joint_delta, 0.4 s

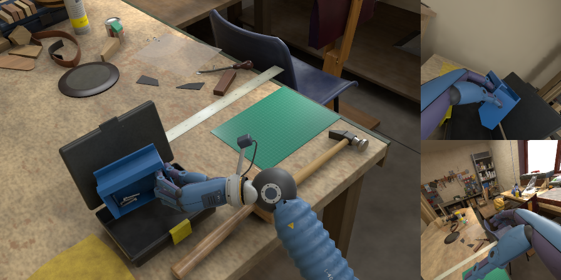R joints 70 26 -39 138 23 -116 121, 615 -50 481, 62 59 -52, 71 -71 3, 116, tips 15 -27 139, 23 111 142, 6 111 142, -11 112 137. L joints 10 12 4 122 -38 -60 124, 721 453 152, 98 5 -17, 4 -100 -2, 0, tips 17 -34 144, 25 -50 141, 6 -48 141, -10 -48 137. Torso joints 288. Camera 143 737 799, 61 -42 -67, -64 -76 -9

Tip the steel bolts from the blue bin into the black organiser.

Ri500500500m500500500r500500500 L478499486474400546668500t498463493i493519489m499509495r500505498
